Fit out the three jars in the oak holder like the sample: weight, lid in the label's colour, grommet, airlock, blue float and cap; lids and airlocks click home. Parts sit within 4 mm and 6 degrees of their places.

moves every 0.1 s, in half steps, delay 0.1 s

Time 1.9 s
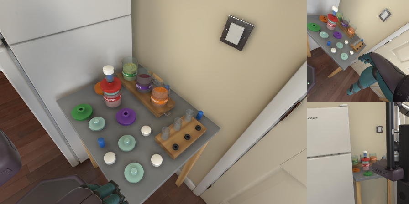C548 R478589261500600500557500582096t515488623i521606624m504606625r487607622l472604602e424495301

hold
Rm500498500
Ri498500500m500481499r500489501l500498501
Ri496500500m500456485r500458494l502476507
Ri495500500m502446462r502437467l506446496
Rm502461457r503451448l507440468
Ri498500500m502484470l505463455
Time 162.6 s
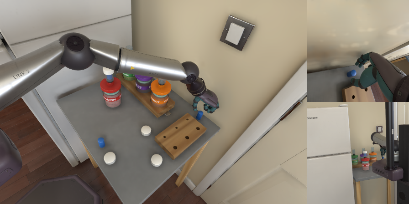C548 R566640371500600500600500501040t515519625i523574625m506574625r490540566l479539560e454565353

R499530498t500505500i500495500m500495500
Rt500505500i500495500m500495500
Rt500505500i500495500m500495500
R499502498t500505500i500495500m500495500
Rt499506500i500495500m500495500
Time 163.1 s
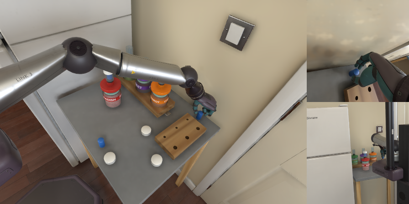C548 R566644370500600500600500501025t516526625i523566625m506566625r490540566l479539560e454568353

Rt499506500i500495500m500495500
Rt500505500i500495500m500495500
Rt500501500i500495500m500500499
Rt501506498i500498499m500498499
Rt501512496i500497498m500496498r500500498l500501498
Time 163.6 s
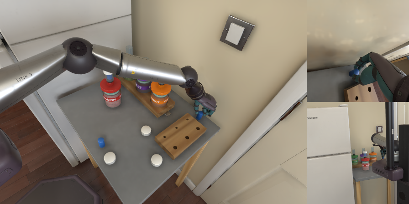C548 R566644370500600500600500501018t515530625i524561626m506563625r490540566l479539560e454568353

Rt501513496i499497498r500500497l501500497
Rt501511497i499495498m500495498r500500497l501500497
Rr500500497l501501497
R497494500r500500497l501500497
R497476500i499495499r500500497l500500498
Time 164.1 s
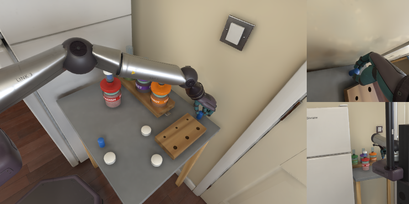C548 R566644370500600500600500501016t515532624i524562625m507563625r490540561l479540555e454568353

R493450500500498500500r500500497l500500498
R484414505500494500500
R469388508500492500500r500501498l500501498
R452372516500488500500e448402521
R435368520500486500500e435396523
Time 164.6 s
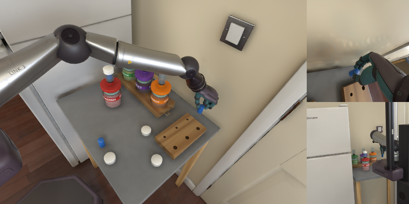C548 R563629372500600500600500504016t515532624i524562625m507563625r490541558l479540552e450556355

R423372527500484500500r500501499l500501499
R413376530500484500500
R404382531500484500500
R398386533498482501500t501511497i499494498m499494498r499501499l500501499
R392394535498482501500t501513497i499493498m499493498
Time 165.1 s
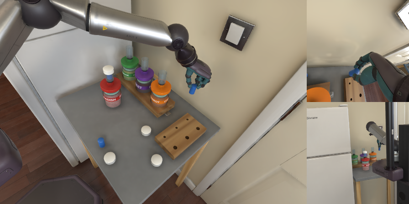C548 R546605378501600500599499515016t515532624i524562625m506563625r490542557l478542551e433534358

R389400538498484501500t501514496m500492497r499501499e398418501
R383412540500486500500i499493498e396428500
R384428539501486502500m500493497e397440499
R402460533r500501500e416456497
R426490525500492503500
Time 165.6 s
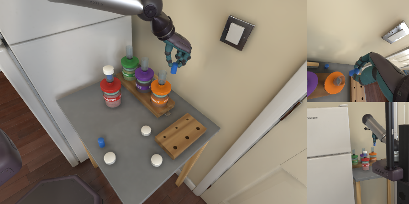C548 R524589385501600500597499525015t515532625i524561625m506563625r489543556l478542551e413520358

R455506513
hold
hold
hold
hold
hold
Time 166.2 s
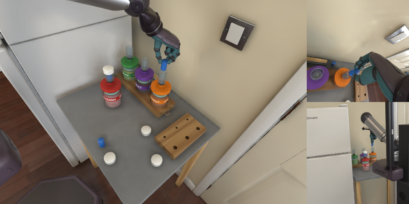C548 R519590387500600500596500527015t515532625i524561625m506563625r490543556l478542551e409518358

hold
hold
R500500497
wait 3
R500498497
hold
hold
R499508498498500497500
R498516497495500494500
R496524498
R498526497
R499532498
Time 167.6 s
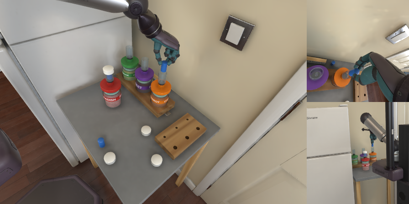C548 R519592387502600498596499527015t515532625i524561625m506563625r490543556l478542551e408520359

R500538497
R500540497
R500536497
R500526497
hold
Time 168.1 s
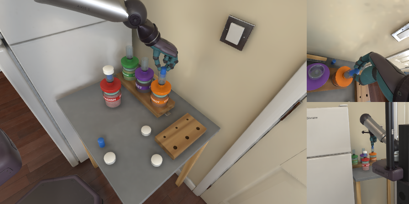C548 R519599387502600497596498527015t515532625i524561625m506563625r490543556l478542551e410521360

hold
hold
hold
R499498498t500511497i499495498m500495498
R499496498t500504499i500498499m500498499
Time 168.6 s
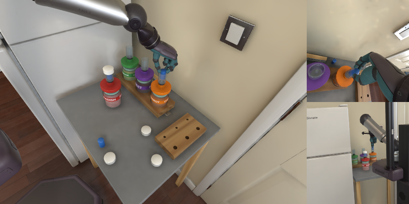C548 R519601387502600497596498527015t515532625i524561625m506563625r490543556l478542551e410522360

Rt500499500i500501500m500501500
R499492498t500497500i500503500m500503500
R495478494t500495500i500505500m500505500
R488464487500498500500t500486499i500514500m500514500r500498503l501498503
R464466462500496500500t500489500i500511500m500510500r500499503l500499503e468462474
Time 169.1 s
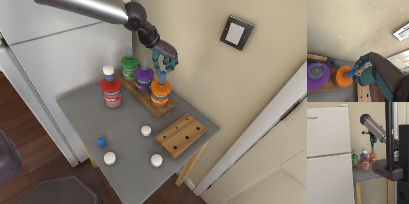C548 R518598387502600497596498527030t515524625i524569625m506570625r490543557l478542551e409520359

R437482435500492500500r500498506l501498505e454440455
R414502414500488500500r500499504l500499503
R401518404501486502500
R398530399501484502500r500500502l500500502
R398540399500482503500r500500502
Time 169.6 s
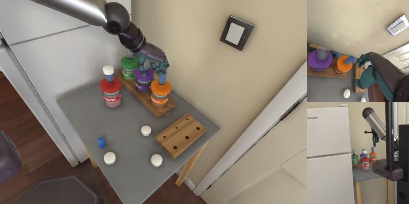C548 R504598372503600498594498534044t515517625i524576625m506576625r490541563l478540556e400506346

R399546401500482503500r500500502
R401548404500482503500r500500502l501500502
R415546416501484502500
R430540432501486502500e518466397
R443534443500488500500r500499501e520476413
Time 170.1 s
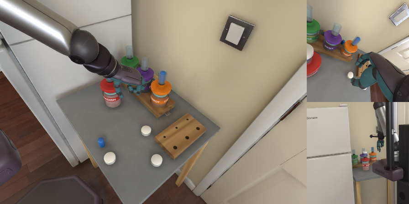C548 R486607354501600499590499544044t515517625i524576625m506576625r490541565l479540559e402493321

R451532451500488500500e522484422
R459528458e524488428
R465526463498492501500l500499501e521492447
R469524468e506496481
R473522473498494501500e496500508
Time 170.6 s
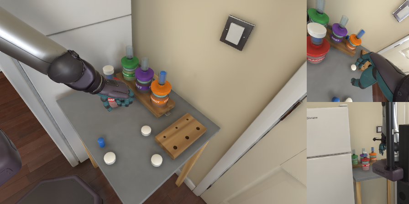C548 R478613346501600499587499550044t515517625i524576625m506576625r490540566l478539560e406491309

R475522476500494500500e491502522
R477522475500494500500e492504523
R475522473502494499500e493504525
R461540461501492502500e503510540
R448564446501488502500e522520563
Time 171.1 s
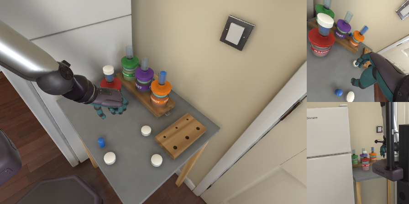C548 R472617342501600500585500553044t515517625i524576625m506576625r490540566l478539560e404492314

R442588441501488502500e552540594
R446602443500488500500e580562615
R461598457502490499500
R476584471499492498500
R488556484
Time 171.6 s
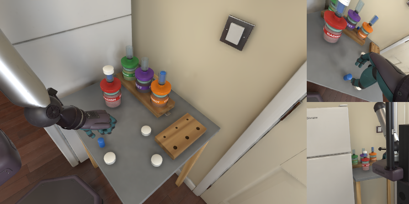C548 R463635332500600500580500560044t515517625i524576625m506576625r490540566l478539560e417503334

R494530492
hold
hold
hold
hold
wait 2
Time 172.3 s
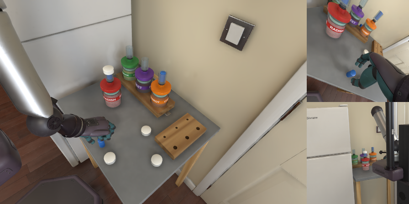C548 R463639332500600499580500560044t515517625i524576625m506576625r490540566l478539560e421507338

hold
R499510498t500506500i500496500m500495500
R496520498
R497528500t500506500i500496500m500495500
R497528500t500505499i500496500m500495500
R499522498t500505499i500496500m500495500
Rt500504500i500496500m500495500
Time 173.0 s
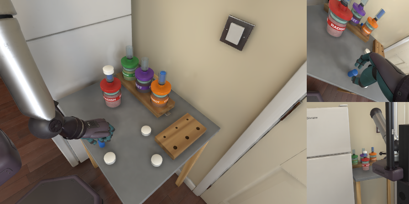C548 R462643332500600499580500560029t515525624i524570625m506569625r490540566l478539560e425512343

Ri500496500m500495500
Rt500503500i500496500m500495500
Rt500504500i500496500m500495500
Rt500504500i500496500m500495500
Rt500499500i500496500m500500499
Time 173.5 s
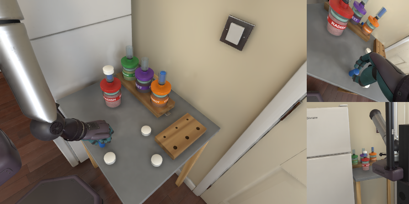C548 R462644332500600500580500560019t515529625i524563625m506562626r490540566l478539560e426513344

Ri500496500m500501499
Ri499498500
Rt501509498m500496499r500500499l501501499
Rt501514497i499498499m500494499r500500497l501500497
Rt501509498i500499499m500496499l501500497
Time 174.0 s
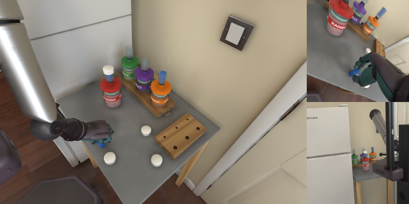C548 R462644332500600499580500560017t515529624i524561626m507562625r490540566l479539559e426513344

R499496498t500509498i499496498m499495498r500500497
R500478500t500510497i499495498m499494497r500500497l501500497
R502454503r500500497
R513422520503498500500m500494498r500500497l500500498
R523402541501496502500t500511497r500501497l500500498e409404388
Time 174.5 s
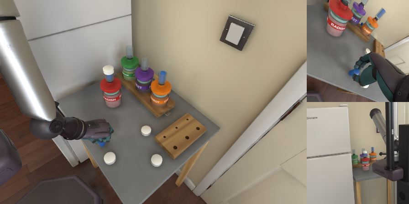C548 R463641332500600500580500560016t515530624i523561625m506561625r490539561l479539555e420507339

R536394563l500501498e407410377
R547394577500496500500r500501498l500501498
R551402586500496500500i499495499m500493498r500501498
R553408592499494498500t500512497l500501499
R553416595m500493497r500501499l500501499
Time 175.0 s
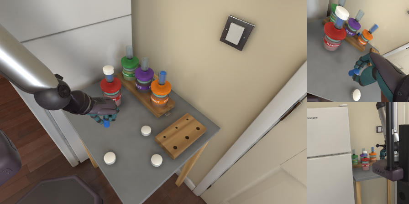C548 R470622345499600500578501563016t515530624i523561625m506561625r490541557l479540552e407493318

R551422596500496497500r499501499l500501499e483494490
R549428600502496496500t500513496i499494498r499501499l500501499e477504527
R544430609502494499500e473512557
R540432617500494500500r500502499
R534432624500494500500t500514496m499493497
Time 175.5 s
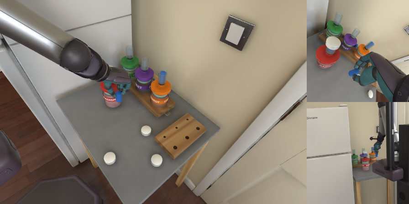C548 R479607366500600501575499566016t515530624i523561625m506561625r490542556l478542551e403494322

R530436627500494500500m499492497r500501500
R522438631
R514442634500496500500
R507444637500494500500
R499450640e480546580
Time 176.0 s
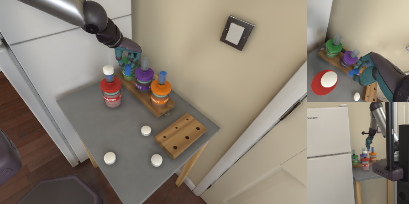C548 R485595391500600500573500569015t515530624i523561625m506561625r490543556l478542551e398500337

R495454641502494499500e482550580
R490464642
R486472640502496499500
R484488624500496500500
R487506597
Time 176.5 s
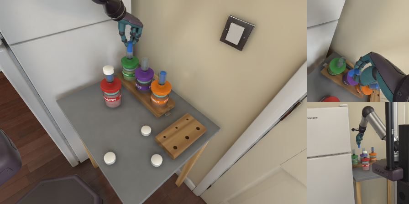C548 R483588419500600500570500571015t515530624i523561625m506561625r490543556l478542551e396510352

R490516564
R495514534503498500500
hold
hold
hold
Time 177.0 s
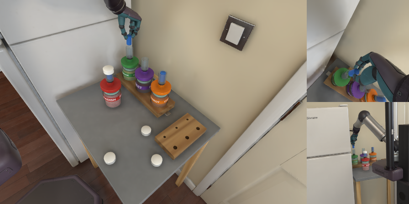C548 R482590430500600500569500572015t515530624i523561625m506561625r490543556l478542551e396515357

hold
hold
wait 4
Rm500492496
hold
hold
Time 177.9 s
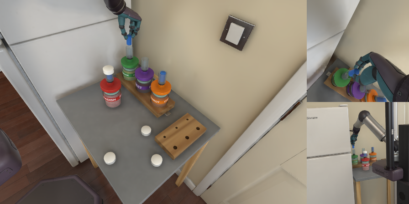C548 R482590430500600501569500572015t515530624i523561625m506560625r490543556l478542551e396515357

R498508497496500495500
R495520496493500490500
R495532496491500492500
R498538497
R500546497
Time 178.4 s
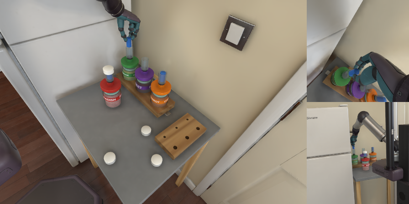C548 R481594430504600497569500572015t515530624i523561625m506560625r490543556l478542551e394516359

R500550497
R500540497
hold
Rt499513496m500492496
hold
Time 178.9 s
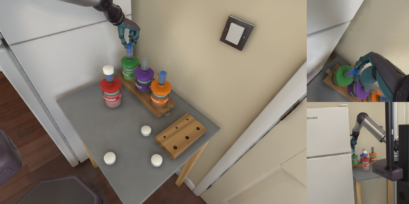C548 R481601430504600496569500572015t515530624i523561625m506560625r490543556l478542551e395518360

hold
Rt500510497i500496499m500494497
R502496496t500504499i500499499m500498499
Rt500499500i500501500m500501500
R502490496t500497500i500504500m500503500
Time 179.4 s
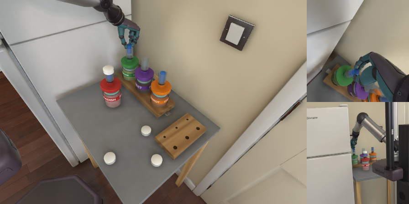C548 R481600430504600496569500572018t514529624i524561625m506561625r490543556l478542551e395518360

R504474495502502499500t500495500i500505500m500505500
R512456493500504500500t501488500i500513500m500515500r500498503l500498504
R541444482501510502500t501491500m500512501r500499503l500499503
R576446468501518504500r500498506l501498506e534512505
R610458453502528506500r500499504l501500503
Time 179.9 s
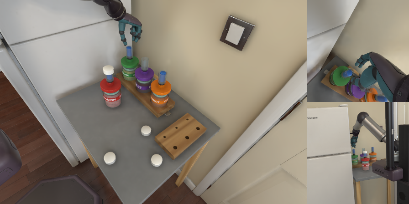C548 R486593428504600497572500569042t515518624i524575625m506575625r490541560l478540555e397518359

R628478448502534509500l500500503
R634500443502538509500r500500502l500500502
R633524444503540508500i500500501r500500502
R627550446503542508500r500500502
R616574451506544508500r500500502l501500501
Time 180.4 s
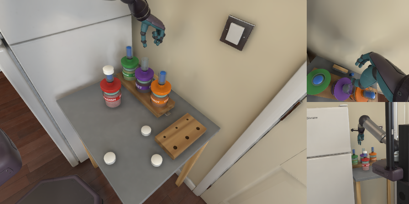C548 R511594419497600498587504549043t515517624i524576626m506576626r490541564l478540558e412526363

R601596458506546508500e575590527
R584614463506546508500e566598528
R565626470505544506500
R549636476505540506500
R534638482506536505500
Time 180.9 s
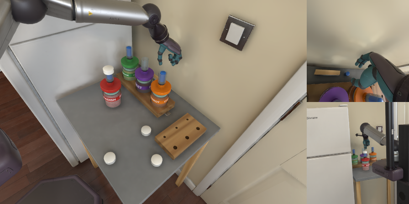C548 R527615413492600503597508521043t515517624i524575626m506576626r490541565l479540559e425544368

R523634488506532505500
R514614492505526504500
R507590492504520502500
R502554496
hold
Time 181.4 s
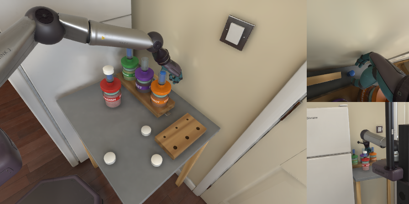C548 R531637411490599507599510505043t515517624i524575626m506576626r490541565l479540559e430558370

R499508498500502500500
hold
hold
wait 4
R497498500
hold
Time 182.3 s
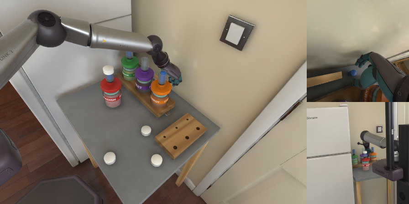C548 R531638411490599507599510504043t515517624i524575626m506576626r490541565l479540559e430559370

hold
hold
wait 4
R500512497t500505500i500494500m500495500
R500526497
R500538497t500505500i500493500m500494500
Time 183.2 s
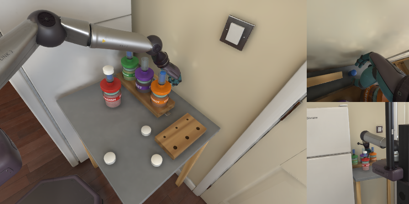C548 R530640411490599507599510504036t515521624i524571626m506572626r490541565l479540559e430559371

R500538497t500504500i500493500m500494500e505532504
R500528497t500504500i500493500m500494500
Rt500504500i500493500m500494500
Rt500504500i500493500m500494500
Rt500504500i500493499m500494499
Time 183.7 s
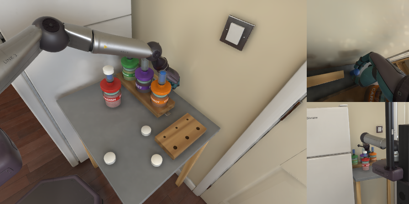C548 R531645411490599507599510504020t515526624i524561626m506563626r490541565l479540559e430563371

Rt500502500i500497499m500494499
Rt501500500m500495500
Rt501507498i499496499m500499499
Rt501513497i499494498m500498498r500500498l500500498
Rm500497498r500500497
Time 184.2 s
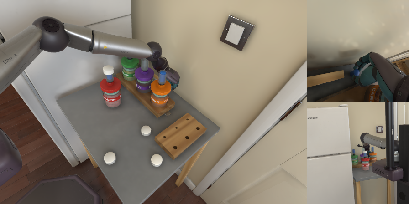C548 R531645411490599507599510504017t515527624i524558626m506560625r490541565l479540559e430563371

Ri499494498r500500497l501500497
Ri498493498m500495498r500500497
Rr500500497l501501498
R499496498t501511497l500500498
R499478498t501512497r500500497l500500498
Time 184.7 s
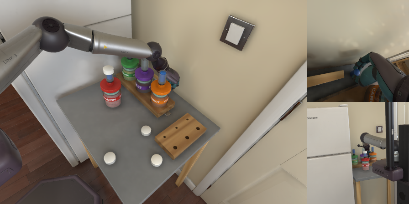C548 R531645411490599507599510504016t515528624i524558626m506560625r490541560l479540555e430563371

R499456498500498500500l500500498
R498424497500492500500m500494498r500501497l500501498
R496398498500486500500t501512497l500501498
R492378496500482500500t501513497
R488368497500478500500i499492497r499501499l500501499
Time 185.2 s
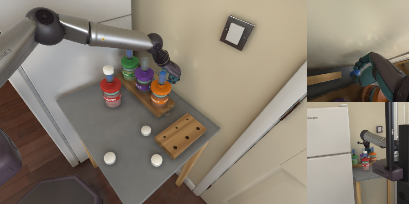C548 R530631411490599507599510509016t515528624i524558626m506560625r490541557l478541552e429554370

R479362495500476500500e482414479
R472362496500474500500e477414475
R460364497500472500500e468412474
R451370494500472500500e461412471
R434380492500472500500e447410469
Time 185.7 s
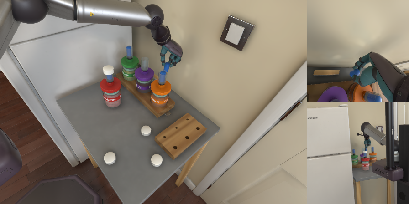C548 R525605411489599505596509526015t514528624i525557625m506560625r490542556l478542551e424536365

R417394492501474502500e436410468
R401418491501476502500e425414469
R393444490500478500500e417424469
R404474489498484501500
R424496492498488501500
